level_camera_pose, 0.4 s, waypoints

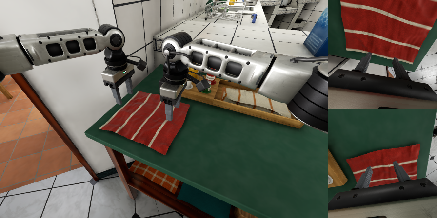R 32 328 357, 0 100 0, -41 0 -91, 60. L -151 327 440, 0 100 1, -41 1 -91, 60. Base. Head 15 42. Camera 1156, 0 67 74, 100 0 0
R508582339500600500459500409060 L462582360500600501459501409060 B500500500 E500500

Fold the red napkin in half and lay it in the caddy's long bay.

R509596338 L462596359 E499500
